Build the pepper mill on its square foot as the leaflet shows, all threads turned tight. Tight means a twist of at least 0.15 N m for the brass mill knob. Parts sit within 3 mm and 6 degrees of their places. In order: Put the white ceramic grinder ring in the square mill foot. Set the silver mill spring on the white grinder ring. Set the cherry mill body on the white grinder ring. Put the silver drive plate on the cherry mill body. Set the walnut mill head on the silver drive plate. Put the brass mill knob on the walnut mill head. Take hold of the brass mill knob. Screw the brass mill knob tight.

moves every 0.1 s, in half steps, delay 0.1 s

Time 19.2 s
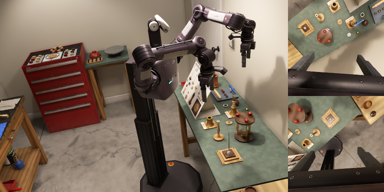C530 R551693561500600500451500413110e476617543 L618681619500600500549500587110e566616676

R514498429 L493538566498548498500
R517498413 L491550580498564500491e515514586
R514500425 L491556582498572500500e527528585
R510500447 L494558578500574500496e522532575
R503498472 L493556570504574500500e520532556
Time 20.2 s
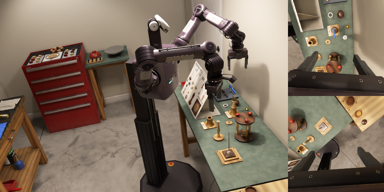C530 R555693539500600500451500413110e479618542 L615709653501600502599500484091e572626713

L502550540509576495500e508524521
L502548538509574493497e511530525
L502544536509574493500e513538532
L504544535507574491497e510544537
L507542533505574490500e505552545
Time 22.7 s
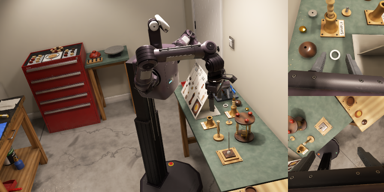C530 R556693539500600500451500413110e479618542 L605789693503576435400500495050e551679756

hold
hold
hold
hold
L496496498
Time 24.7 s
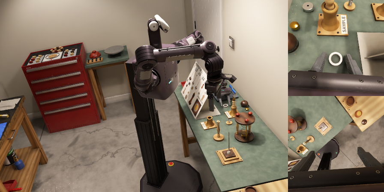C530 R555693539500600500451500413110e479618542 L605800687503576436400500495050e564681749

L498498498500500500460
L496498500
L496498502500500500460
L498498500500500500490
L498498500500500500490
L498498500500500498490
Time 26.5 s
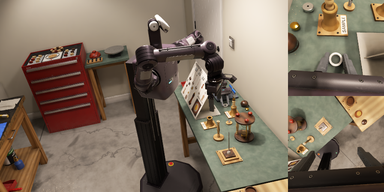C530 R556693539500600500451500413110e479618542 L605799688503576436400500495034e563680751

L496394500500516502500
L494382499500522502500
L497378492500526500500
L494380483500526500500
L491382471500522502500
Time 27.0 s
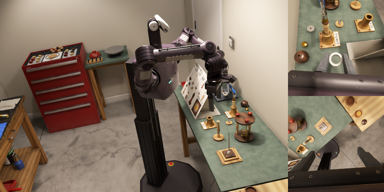C530 R555693539500600500451500413110e479618542 L605771687493577436401500511034e549675757

L489390451500516502500
L485402430500510500500e513510491
L484422410500502500500
L483444396498494500500
L480464385498486500500
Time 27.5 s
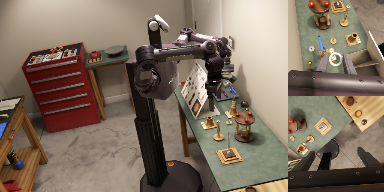C530 R555693539500600500451500413110e479618542 L602743672486577438403500522034e550676757

L479474381500482500500
L477482381500478500500
L475490381498474500500
L472498382498470500500
L468502384498468498500
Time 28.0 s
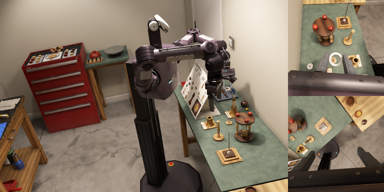C530 R555693539500600500451500413110e479618542 L597737640497577436400499505034e563676750

L464506387500466498500e591504417
L460508389500466500500e596504396
L451512394500466500500e592506373
L442516399500466500500e581508348
L436516407500468498500e569502328
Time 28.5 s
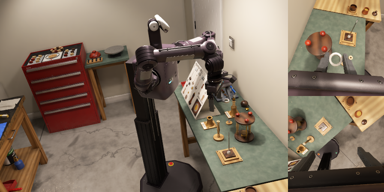C530 R555693539500600500451500413110e479618542 L587739609517577438404500473034e587678725

L431518414500470498500
L424516419500474500500e520498311
L421516427500480500500e495490318
L433514447498486500500e481482361
L451510467498490500500e476478405
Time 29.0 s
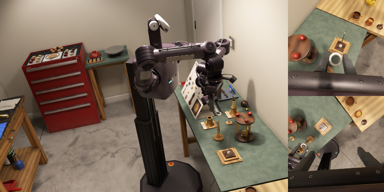C530 R555693538500600500451500413110e479618542 L568744585532577445413501450034e597677676

L475502485e485480452
Le497494490
L499498506500500502500
hold
L498500500
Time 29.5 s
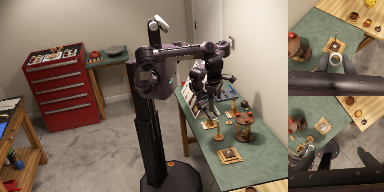C530 R555693538500600500451500413110e479618542 L562746580535576446416500446034e594673663

L508502485
L520506466
L534508449
L543510438
L547512433
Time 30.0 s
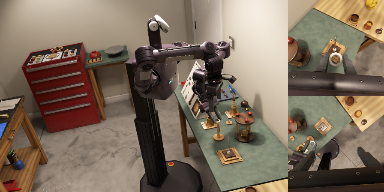C530 R555693538500600500451500413110e479618542 L567747573535577446416500446034e593675662

L545514432
L534532449
L522556468
L511576487
L502588500e491540491
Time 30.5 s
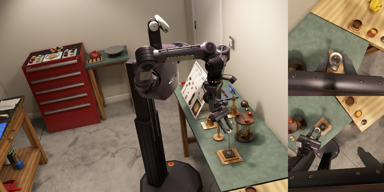C530 R555693538500600500451500413110e479618542 L577756557535577446416500446034e591680657

L498594504e491538489
L498594504e487540487
L498588504
L498580504
L498560504
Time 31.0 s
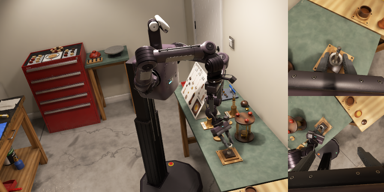C530 R555693538500600500451500413110e478618542 L578782556535577446416500446034e588691653

L497540506
L498526504
L500520504
L500510502
hold
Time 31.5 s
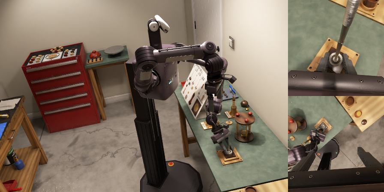C530 R555693538500600500451500413110e479618542 L578793557535577446416500446034e586697651

hold
hold
L500498502
hold
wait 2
L500500502500500500518
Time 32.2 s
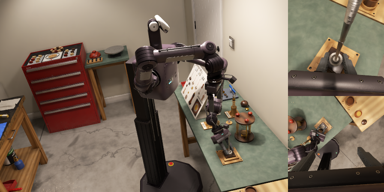C530 R555693538500600500451500413110e479618542 L578793557535577446416500446034e586697651

L498502502
hold
hold
L500500502
hold
hold
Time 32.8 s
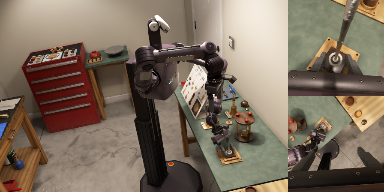C530 R555693538500600500451500413110e479618542 L578794556535577446416500446052e585697651

hold
hold
hold
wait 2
L500498504
L499498506
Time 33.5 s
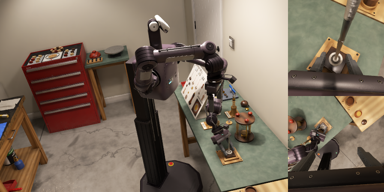C530 R555693538500600500451500413110e479618542 L578794557535577446416500446052e585697651

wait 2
L500498502
hold
L495490510
L488474521
L480450532502498502500
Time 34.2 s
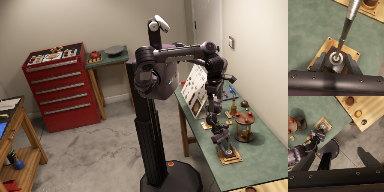C530 R555693538500600500451500413110e479618542 L578793558535577446416500446052e586697652

L474426539504496502500
L476408540509492507497
L486396535515486512500e508468505
L503404547515476510500
L520428575512466505500e511472513
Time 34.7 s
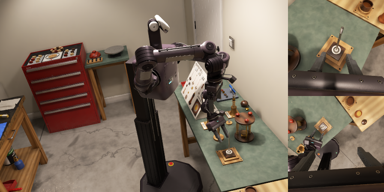C530 R555693539500600500451500413110e479618542 L572775566533581451418499442052e591689658

L532454600506458503496e518450522
L538474613500456498500e514424520
L540492619498456496500e506412517
L538504619497454494500e498418504
L538518619499450494496e487426487
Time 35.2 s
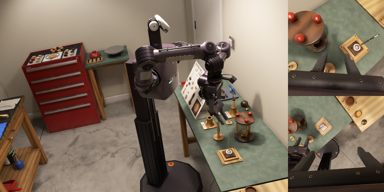C530 R555693539500600500451500413110e479618542 L579761589544584468442500419045e594673663

L536534614501448494500e479444468
L532548610500450496497e488486477
L527558605500454498500e506526503
L523564601502462502500e516542524
L522566593502470504500e518542538
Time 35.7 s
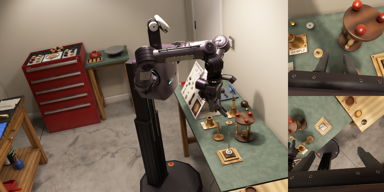C530 R555693538500600500451500413110e479618542 L589770619557581490484500401038e592665660

L521558571500480504500e516534538
L514546542500490502500e508524523
L508528519502496502500
hold
L498500500500500500500
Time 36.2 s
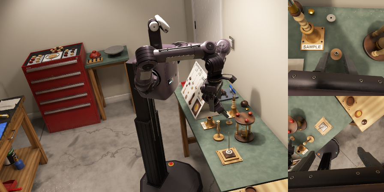C530 R555693539500600500451500413110e479619542 L595786638555583503505500400038e595673667

hold
hold
hold
L508510501e504514515
L516524500e509532529
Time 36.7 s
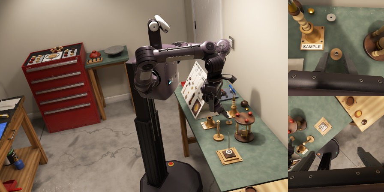C530 R555693539500600500451500413110e479619542 L595786638555583503505500400038e595673667

L520538502e506548539
L520544502e503556543
L512540501e500552536
L504530502e499538526
L500514502e499520514
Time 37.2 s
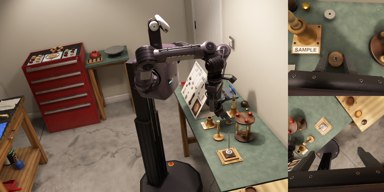C530 R555693539500600500451500413110e479618542 L600797638555583503505501400038e596686677

hold
hold
L498498500500500500462
hold
hold
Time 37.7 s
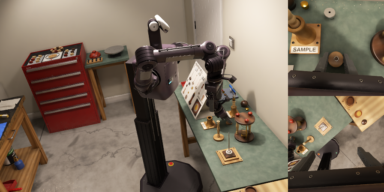C530 R555693539500600500451500413110e479618542 L600798638555583503505500400038e596688678

hold
hold
hold
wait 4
L496500500
hold
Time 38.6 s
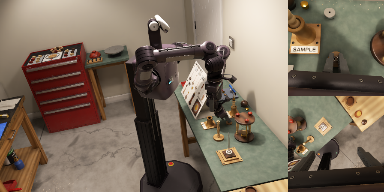C530 R555693539500600500451500413110e479618542 L600798638555583503505500400011e596688678

hold
hold
L498478502e502498516
L496454498498502500500e503494530
L488430479498514500500e504474521
L476418457500530500500
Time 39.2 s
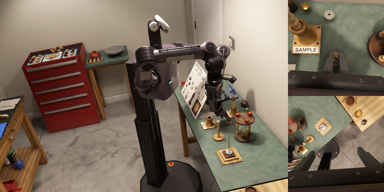C530 R555693539500600500451500413110e479619542 L599793637555583502504500400011e597688682

L465418434500544498500
L457424417500552498500
L455424415500552500500
L454422419500550500500
L456424419500550500500
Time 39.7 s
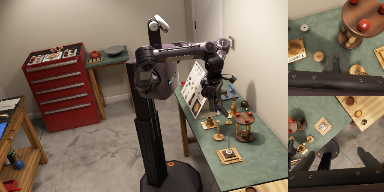C530 R555693539500600500451500413110e479618542 L590772619552583480464500407011e597675679

L459428413500552500500e495452493
R498498504 L462438403500556500500e494460495
L463448395500560500500e495474491
L461458395498560502500e497482494
L460464405498558502500
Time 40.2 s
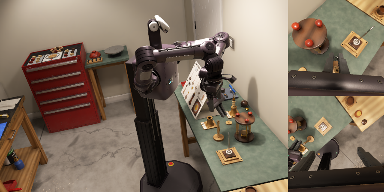C530 R555693539500600500451500413110e479619542 L579754593536583457422501437011e596664676

L465472432498546500500
L474480457498530500500
L486490480498516500500
hold
L500500504
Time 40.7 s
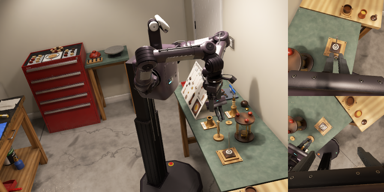C530 R555693538500600500451500413110e479618542 L571747575517583447405500470011e595662673

hold
hold
hold
L503502486
L509504469
L515506451
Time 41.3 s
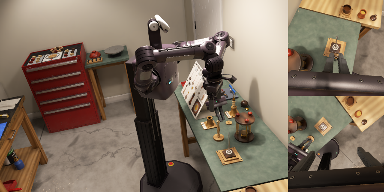C530 R555693539500600500451500413110e479618542 L572748574517583446405500469011e595662672

L519506440
L521508438500500500500
L518510446
L510512465
L503514486
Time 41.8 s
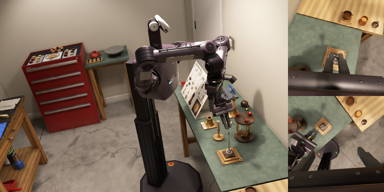C530 R555693538500600500451500413110e479618542 L577750558517583447405500469011e592665660

hold
L500500504
hold
hold
L500500504
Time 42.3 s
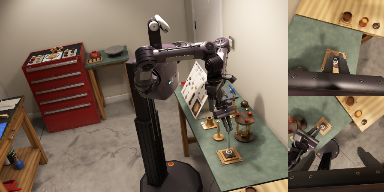C530 R555693539500600500451500413110e478618542 L578752556517583447405500469011e592667658

L500504504
L500508504
L498508504
L498508504
hold
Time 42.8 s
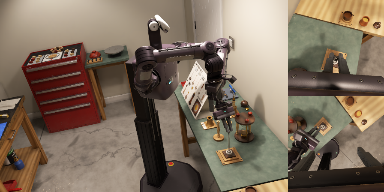C530 R555693538500600500451500413110e478618542 L578754556517583447405500469011e592668658

L500500502
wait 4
L500498504
hold
hold
L500516504
L500536504e497514490
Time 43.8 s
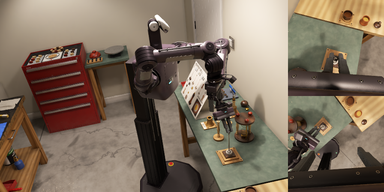C530 R555693539500600500451500413110e478618542 L578755556517583447405500469011e592668658

L500556504
L500566502
L498572502
L498572504
L498572504
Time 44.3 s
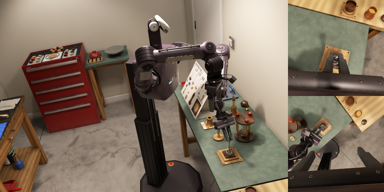C530 R555693538500600500451500413110e478618542 L578773557517583447405500469011e591676655

L498568504
L500552504
L500536504
L500524502
L498518502
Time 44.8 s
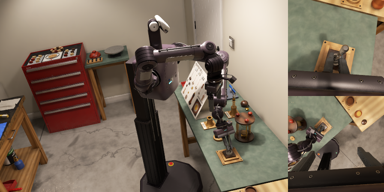C530 R555693539500600500451500413110e478618542 L578788557517583447405500469011e589687653

hold
L500502504
hold
hold
L500500504502500500518
hold
